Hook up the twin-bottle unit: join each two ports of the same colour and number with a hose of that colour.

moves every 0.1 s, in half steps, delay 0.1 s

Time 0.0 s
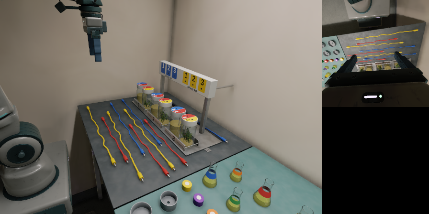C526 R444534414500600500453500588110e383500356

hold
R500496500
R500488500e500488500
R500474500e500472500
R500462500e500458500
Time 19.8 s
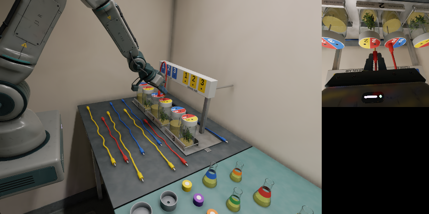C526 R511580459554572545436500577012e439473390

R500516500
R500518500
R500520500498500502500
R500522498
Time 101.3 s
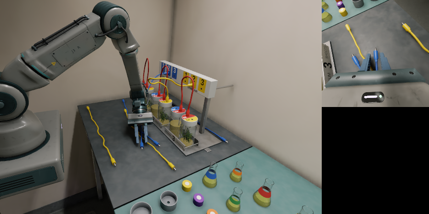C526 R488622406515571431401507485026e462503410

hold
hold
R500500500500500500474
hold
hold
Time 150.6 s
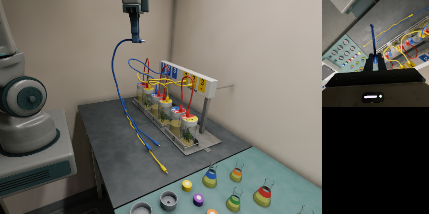C526 R480518410505600502494499600012e404458361

R449536623505472510500
R455544627507476513500
R475548627507478513500
R497552627507478509500
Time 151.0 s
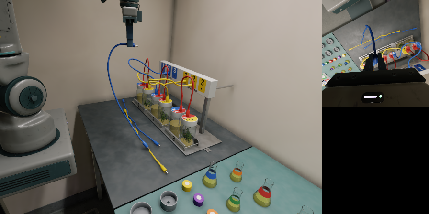C526 R472525432498600505477495597012e407458370

R521556625505480506500
R541558619504482504500e542532627
R562562609504482500500e546542626
R575564602503482494500
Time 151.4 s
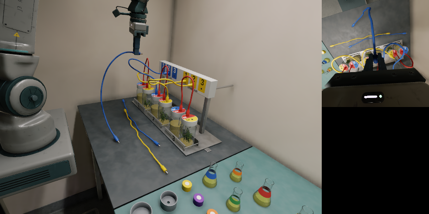C526 R478538460493600507462491592012e417464400

R588570588501484490500
R595574576499486488500
R602576561497490486500
R601576547497492484500
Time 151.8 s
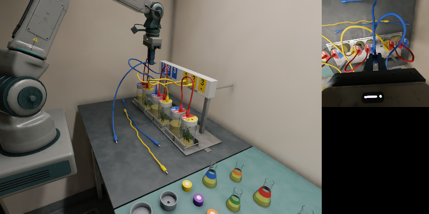C526 R496552477499600505452495588012e429478420

R589570530499494488500
R576560517499496490500
R559544507
R541530504500500496500
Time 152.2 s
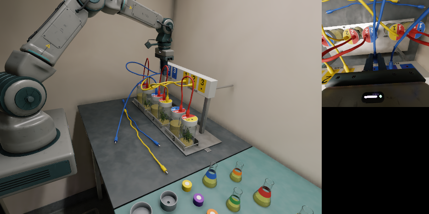C526 R511565482505600504449499586012e439489428

R520514502
hold
hold
hold
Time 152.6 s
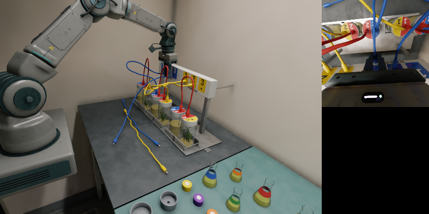C526 R514567482506600504449500586012e441491429

hold
R500500500
hold
R506502501
R512502503502498498500
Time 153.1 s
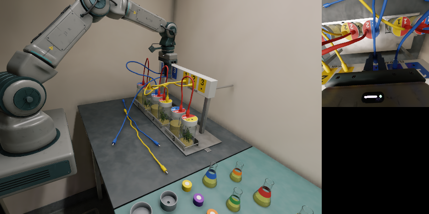C526 R514567482506600504449500586012e441491429

R515502507
R515502509
R515502509500500498500
R519500510502500498500
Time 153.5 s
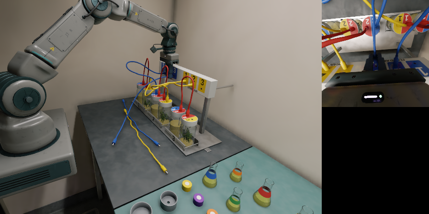C526 R517567484507600505449500586012e444493430

R519500510502500498500
R521502512504500496500
R519502510
hold
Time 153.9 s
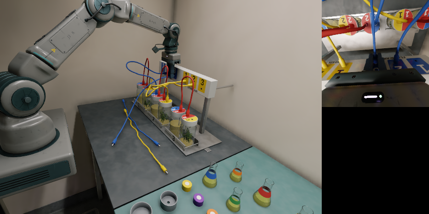C526 R518567485507600505449500586012e445495430

hold
hold
R523502514505500491500
R532502517505500490500
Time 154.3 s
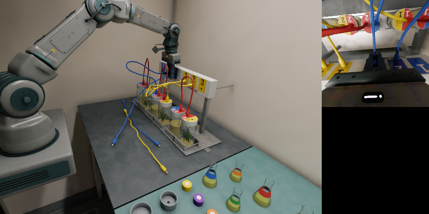C526 R519567485508600505449500586012e445495430

R534502519507500489500
R532502517
R530504517
R530504517505500490500
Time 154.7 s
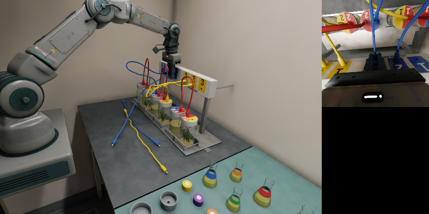C526 R520567485509599506449499586012e446496431

hold
hold
R517502511504500498500
R508500503500500502500
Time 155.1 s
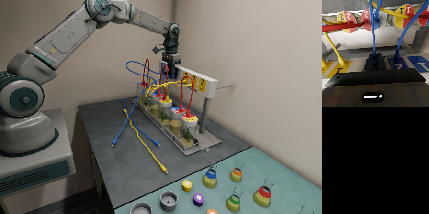C526 R520567486510599506449500586012e446496431

R502500500498498504500
R498500496498500502500
R498500496498500502500
hold
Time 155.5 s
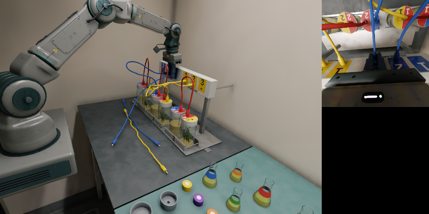C526 R520567486507600505449500586012e446496430

hold
R500500498500500500510
R502502500500500500509
hold
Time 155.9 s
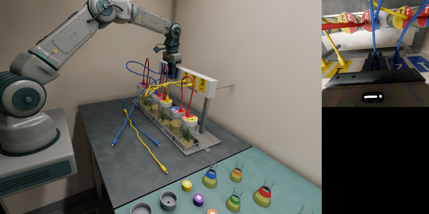C526 R520567485507600505449500586021e446496430

hold
hold
hold
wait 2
R500480500
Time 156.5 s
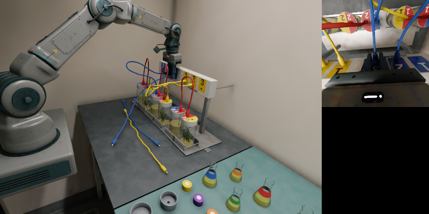C526 R520568486507600505449500586021e446496431

R496460498
R477442490498498498500e471472493
R452440482496494496500
R425438471495490494500
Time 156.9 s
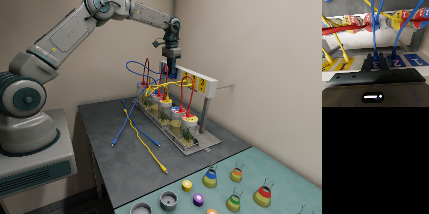C526 R516558484508600504447501585021e441491429

R410444454493488495500
R404454438489484493500
R403470430487480493500
R406490420483478493500
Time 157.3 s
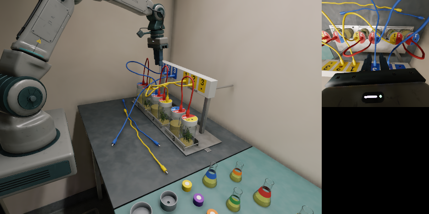C526 R497549473513599499438509578021e424474417

R414508411481476494500
R423528407480474496500
R435546405478474496500
R446562409478474498500
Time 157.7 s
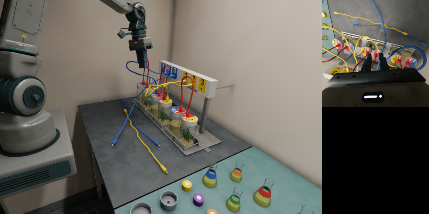C526 R481554454518598489426521564021e413465402

R452572412478474500500
R454582418478476502500
R457588424478476502500
R456592430478478502500
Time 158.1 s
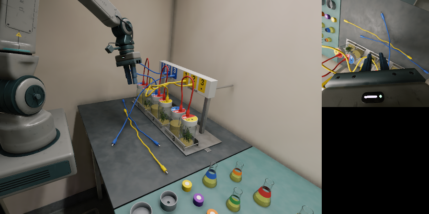C526 R472568439521595479417529548021e411463397

R452594434478480504500e491510533
R448592440482482504500e490514543
R445588447484484503500
R448576457488488503500
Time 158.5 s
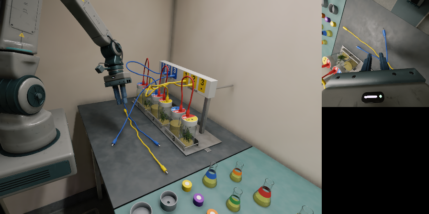C526 R461589424523592468410533530021e409466406

R453564466490490503500
R464548477
R472534482498496502500
R485518491
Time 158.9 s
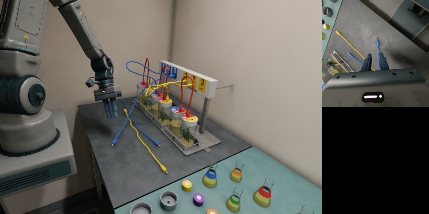C526 R454599419524591465409533524021e408468412

R496506496500500500500
hold
hold
R505518491498498502505
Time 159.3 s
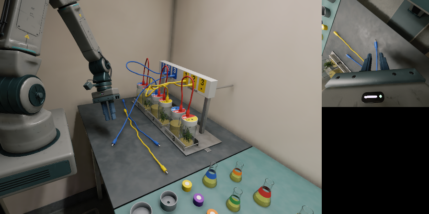C526 R453600418524591465409533524021e407469414

R511540485497498506500
R514562477495496509500
R518570474495496509500
R515570470495496509500
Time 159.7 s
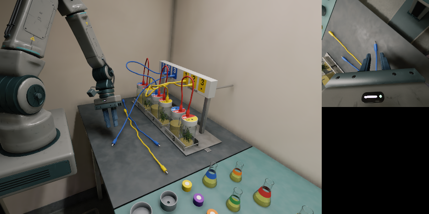C526 R455611414520591463407529520026e413477424

R516564474497498506500
R512550479
R507534485
R501516492
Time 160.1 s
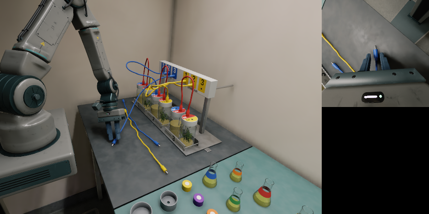C526 R458622410518590461406527519026e420485433

hold
hold
R502502498500500500474
hold
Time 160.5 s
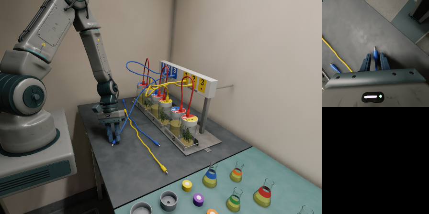C526 R458622410518591462406527519026e420486433

hold
hold
hold
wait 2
R504488502502500500500
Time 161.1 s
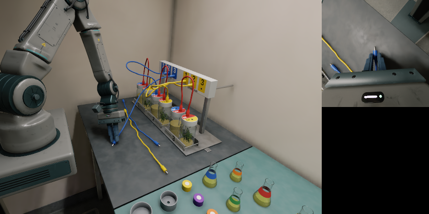C526 R458622410518591461406527519012e421486433

R510474501506500499500
R528462501516500497500
R546458502524502496500
R566456498534504497500
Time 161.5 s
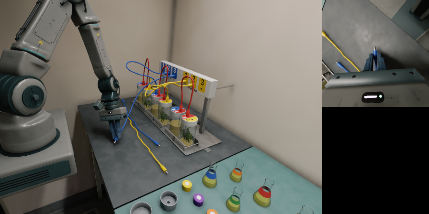C526 R463616410519594470406526522012e422478424

R574458493540504498500
R563466486536502497500
R547474486530502497500
R535480489524502498500
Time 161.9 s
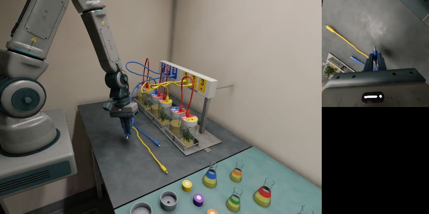C526 R475609408520598494407521530012e433470403

R533482487524502498500
R531486485524502498500
R525488486522502498500
R521490486522502498500
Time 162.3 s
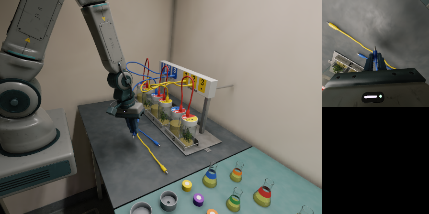C526 R481606406522597507408518534012e438468390

R521490484522504498500
R520490482522504498500
R521488484520502498500
R519488484522502498500
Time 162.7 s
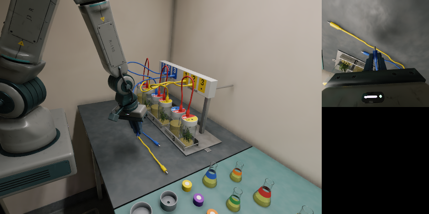C526 R486604403523595522409513538012e444468368

R519488484526504498500
R521488484528504495500
R521486484526504496500
R525482490530504495500
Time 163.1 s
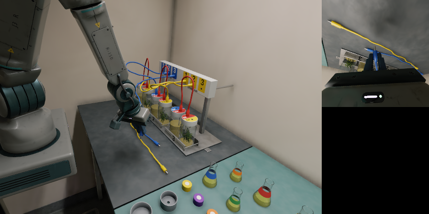C526 R489601400526590536409509541012e446471351

R538470501541506492500
R554454517549508488500
R568440544547510486500
R575438570537510487500e528558449
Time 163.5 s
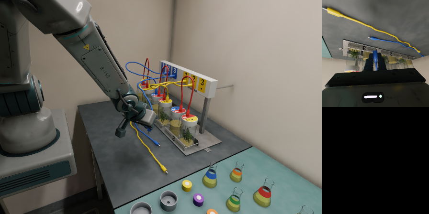C526 R500592403534572561412501548012e446486318

R578440587527508488500e546532502
R577446592521506490500e553512535
R570450590515504491500e553502555
R564460585511504493500e548500560
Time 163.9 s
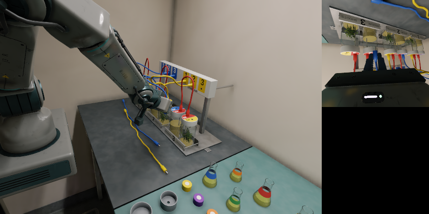C526 R513582419541559569414499551012e454490319

R557472571508504495500e541500557
R545486556506504495500e536504547
R529504536
R514514517502502498500
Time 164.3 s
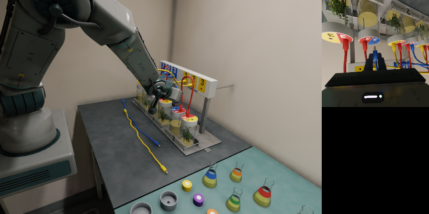C526 R524577433545554571415500553012e463491331

R505512506
hold
hold
hold
hold
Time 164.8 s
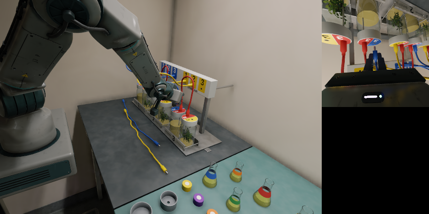C526 R525579434545553571416500554012e466492333

R498504500502500498500
R498510500506500495500
R498516500
R500518500
R500518500
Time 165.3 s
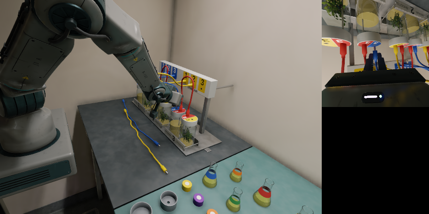C526 R525581434547551573416500554012e467495331

R500520500498500502500
R502522500496500502500
R502526500494500505500
hold
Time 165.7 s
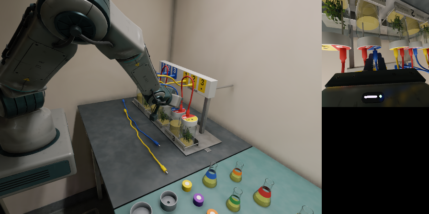C526 R525584434546550573415501553012e469497332

hold
hold
hold
R502528500491500507500
R502536502489500509500
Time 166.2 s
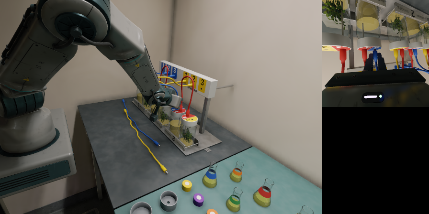C526 R525584434546550573415501553012e469497332

R502540502489502509500
R502540502
R504534502491500509500
hold
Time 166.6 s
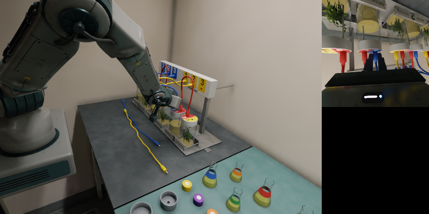C526 R525586434546553571416501554012e470496334

hold
R502520500498500502500
R502510500502500500500
R502502500504500500500
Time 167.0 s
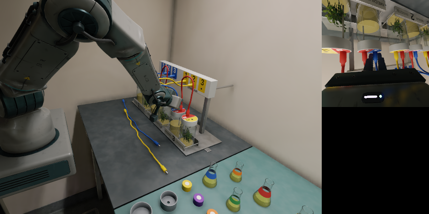C526 R525586434546553572416501553012e470497333

R502496500504502500500
R502494500502502498500
hold
hold
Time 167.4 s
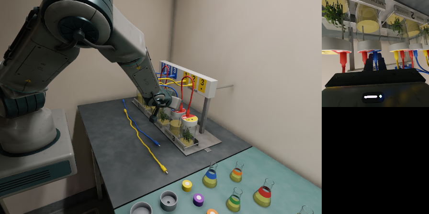C526 R525586434546551573416500554012e470498332

R500498500502500500510
R500500500500500500509
hold
hold
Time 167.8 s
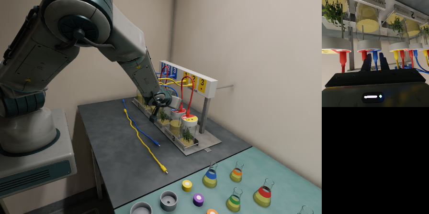C526 R525585434546551573416500554022e470498332

hold
hold
hold
hold
R491498485
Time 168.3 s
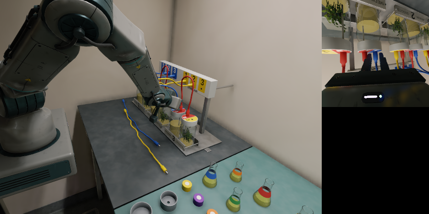C526 R525586434546551572416500554021e470497332

R479494470500500502500
R470490457501508508500
R464488457502516518500
R462496459501526528500
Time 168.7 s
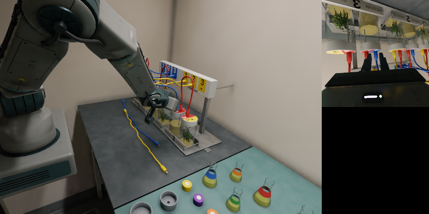C526 R520584428547553571418497557021e466496328

R464506461501534538500
R467516465502538542500
R469524471502540542500
R474530476502542542500
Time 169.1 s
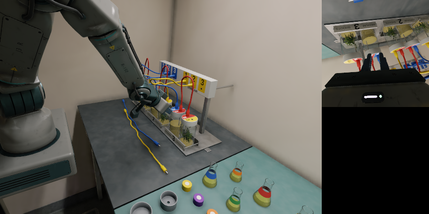C526 R513586420547564560437477574021e457485331

R476530478502544542500
R478532480502544540500
R478532482501546538500
R480534484499548538500
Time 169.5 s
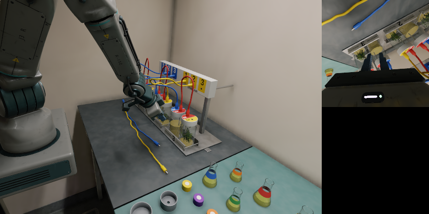C526 R508592416543577547472462588021e454478342

R483532486499548536500
R485532487497548534500
R485532487497550532500
R487526491496546526500
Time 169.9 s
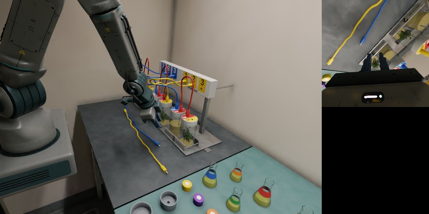C526 R505599413536587533513460591021e453473358

R487524493496542522500
R489522493494540521500
R490520495494538519500
R492518499493538517500
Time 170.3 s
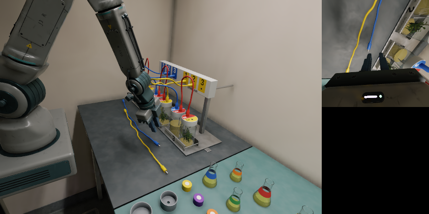C526 R503604411529593520546468583021e450472377

R491518495493538515500e480512592
R494518497493536513500e483516582
R494516497495528510500e488516565
R494512499497522506500e489514553
